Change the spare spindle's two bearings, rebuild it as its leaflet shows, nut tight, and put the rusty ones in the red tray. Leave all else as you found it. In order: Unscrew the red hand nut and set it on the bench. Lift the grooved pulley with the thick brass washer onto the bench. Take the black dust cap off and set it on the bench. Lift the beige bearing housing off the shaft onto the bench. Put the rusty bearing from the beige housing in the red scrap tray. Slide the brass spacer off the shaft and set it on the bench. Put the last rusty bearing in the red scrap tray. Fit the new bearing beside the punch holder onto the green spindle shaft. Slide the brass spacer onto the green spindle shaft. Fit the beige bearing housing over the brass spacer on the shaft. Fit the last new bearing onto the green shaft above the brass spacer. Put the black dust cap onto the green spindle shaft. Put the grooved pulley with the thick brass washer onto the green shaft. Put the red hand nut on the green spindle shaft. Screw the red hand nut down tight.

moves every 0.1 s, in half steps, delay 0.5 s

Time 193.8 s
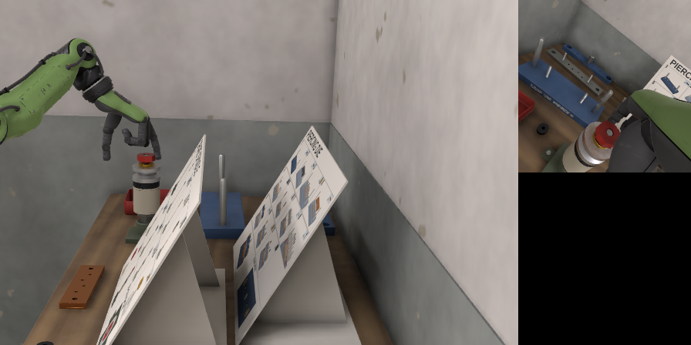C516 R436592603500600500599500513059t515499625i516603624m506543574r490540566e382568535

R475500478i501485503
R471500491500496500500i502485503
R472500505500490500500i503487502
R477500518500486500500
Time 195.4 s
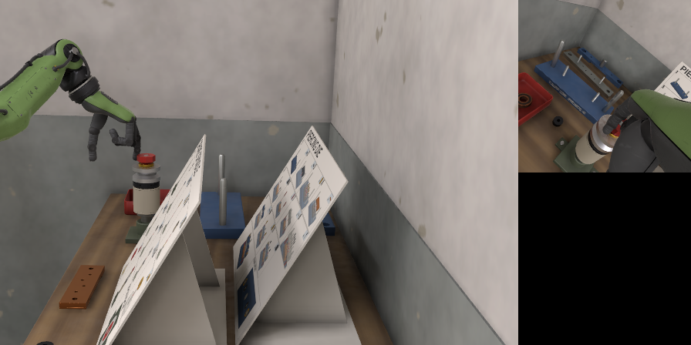C516 R429593604500600500597500522051t516499625i518587627m506543574r490540566e378570533

R513498506i497512497
R515498507i496511497
R515498505i496508497
R515498500500504500500i495505498
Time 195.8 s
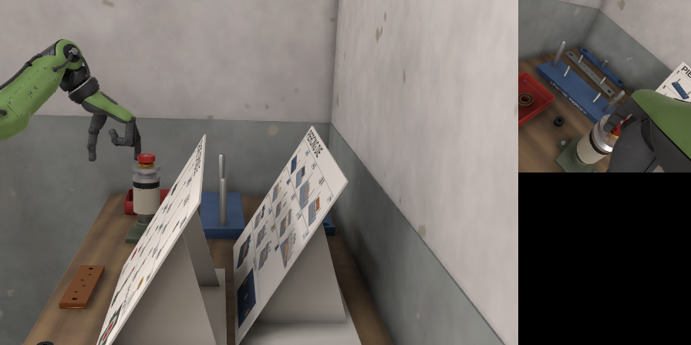C516 R428593604500600500597500523053t515499625i518591626m506543574r490540566e378570533

R515498500i495503499
R516500498500506500500i496501499
R515500496500506500500i498498500
R513500495500506500500i499497500
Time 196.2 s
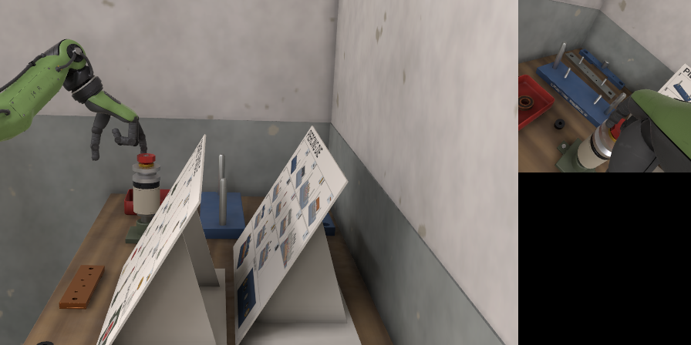C516 R430593606500600500597500523057t515499625i517599625m506543574r490540566e378570535

R512500492500506500500i499496501
R511500490500508500500i500496501
R510500487500508500500
R508500486500508500500i499496501
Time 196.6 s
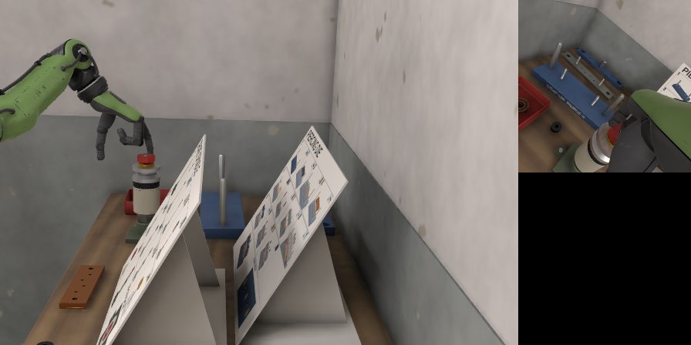C516 R433593606500600500598500521058t515499625i513601623m506543574r490540566e380570537

R505500485500508500500i499496501
R501500483500508500500i499494501
R499500482500508500500
R497500483500508500500i498491501
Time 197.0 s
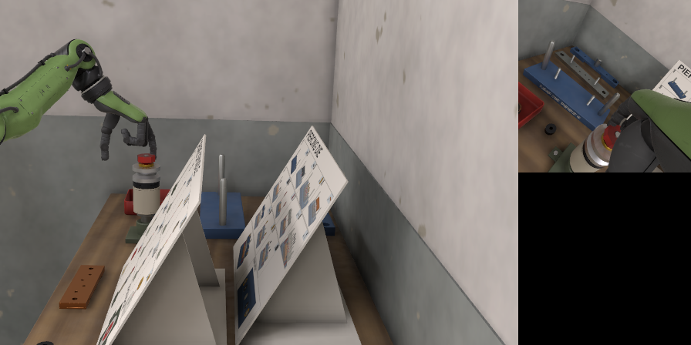C516 R435593605500600500599500517056t515499625i515598624m506543574r490540566e381569536

R493500481i497490501
R491498481499506502500i497488502
R496498498500500500500i497486502
Ri498483503
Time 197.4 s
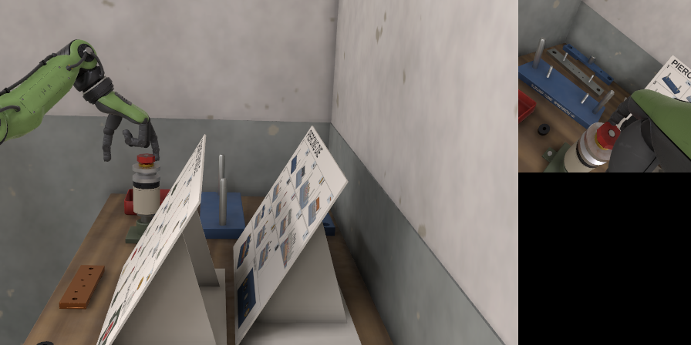C516 R436593603500600500599500512057t515499625i516600624m506543574r490540566e382568535

Ri501484502
Ri502484502
Ri503484502
Ri504484502
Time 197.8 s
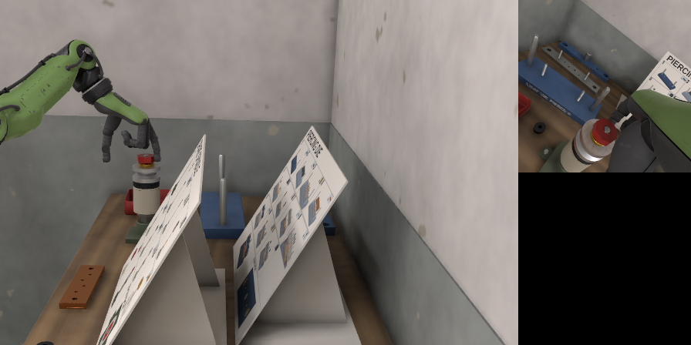C516 R436593601500600500600500509057t515499625i513601624m506543574r490540566e382567533

Rt499501500i504487502
R500496500500502500500t499509500i503495502
R512496499498504499500t500511500i503496501
R518498504495496498500t500510500i502498501
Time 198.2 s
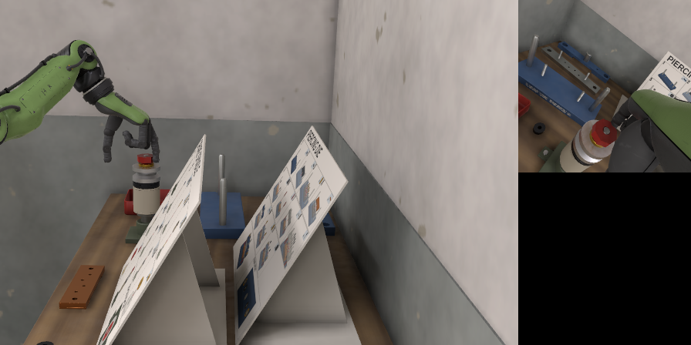C516 R437593601500600500600500510056t515499625i511597624m506543574r490540566e382568534

R518498513488480497500t500501500i501499500
R516500518484470497500t501512499i501483501m500500498r500500499
R512500521482466496500t500498500i500499500m500500499
R508502517482466496500t500502500i500496500m500500501r500500501
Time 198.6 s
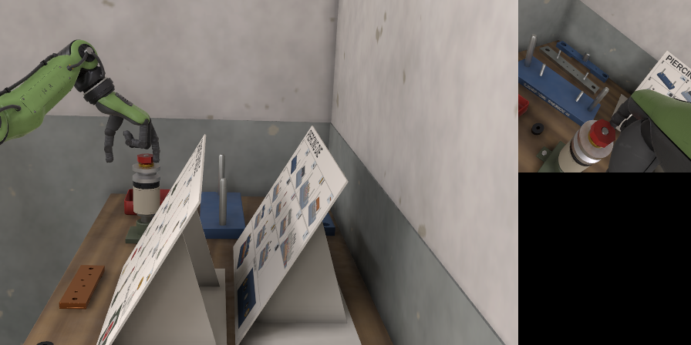C516 R437593601500600500600500508050t515505625i514596625m506543574r490540566e383567534

R502500514483466494500t500501500i500494499r500500501
R501500507485468493500t500502500
R500500504486468492500t500502500i500499500
R499502502484468491500t501524495i501480497m500500498r500500498
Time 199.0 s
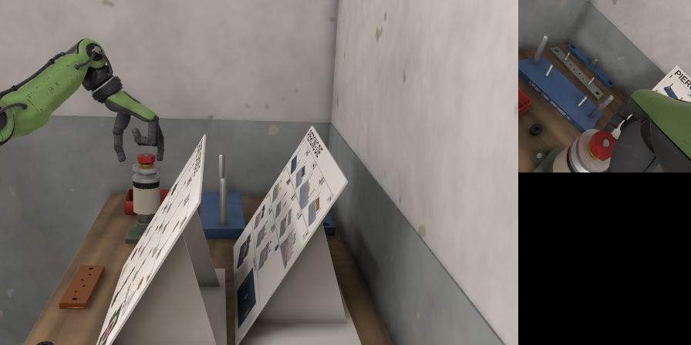C516 R441593603503600492597499522034t515515624i515585626m506543573r490540565e385567537

R498502504484468491500t500499500i500498500m500500499r500499500
R498502504484468491500t500495501i500501500r500500501
R497502503485468489500t499488501i499507500m500500501r500500501
R497500501486468487500t500496500i500502500
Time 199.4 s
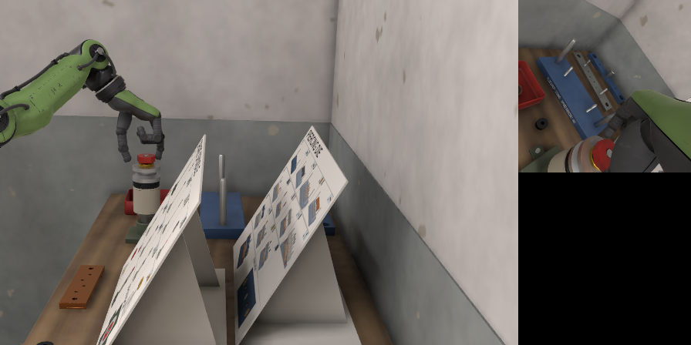C516 R442593605510598481590499545032t515515625i515580625m506543575r490540566e384568540

R497500501486468487500t500499500
R497502501489468486500
R497502501489468486500
R498502499489470484500
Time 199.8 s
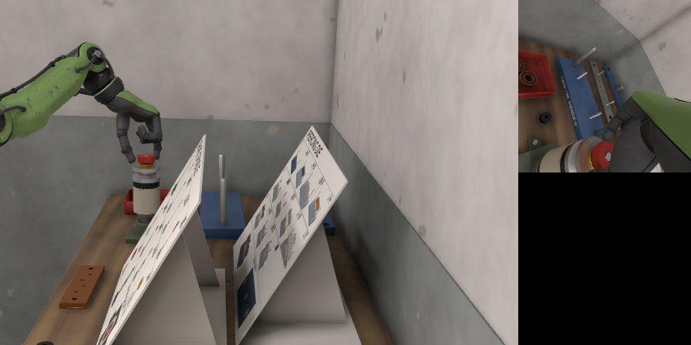C516 R443593605521594474577500564027t515518625i515577625m506543574r490540566e383568539

R498502499491472485500
R498502499493482490500
R497500501497492497500
hold
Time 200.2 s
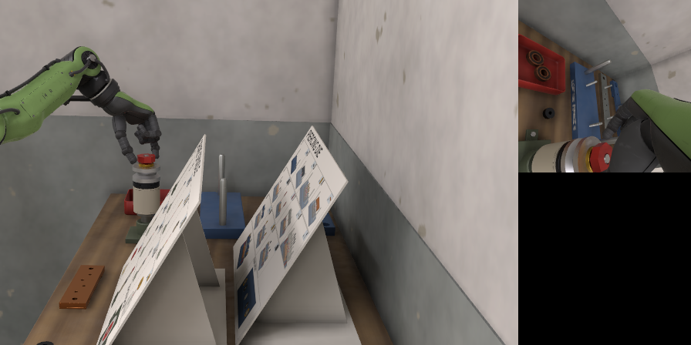C516 R443593605536589472560500580030t515515625i515578625m506543574r490540566e381569536

hold
hold
hold
R504500495500502500500t500506500i500495500
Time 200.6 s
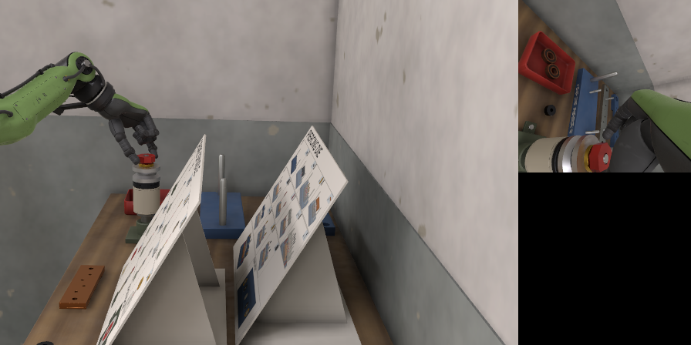C516 R443593605548583474547501588030t515515625i515578625m506543574r490540566e380568532

R507502490503504499500
R506502492t500505500i500495500
Rt500505500i500495500
Rt500504500i500495500
Rt500501500i500495500
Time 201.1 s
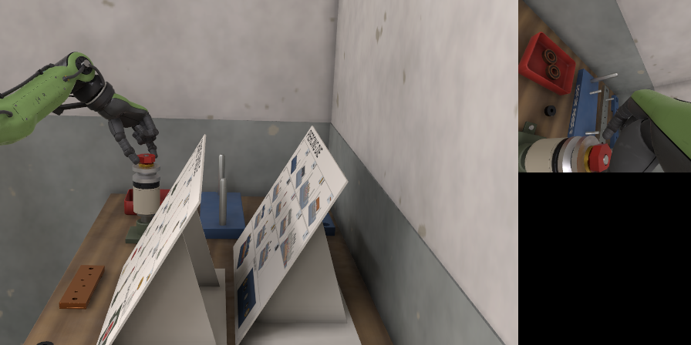C516 R443593605548584474547501589030t515516625i515578625m506543574r490540566e379569532

Rt500506499i500495499
R500498500500502500500t501520495i502483495m500500497r500500497
R502498501504510506500t503532489i504472489
R504498502508522512500t503534487i505469487m500500497r500500497
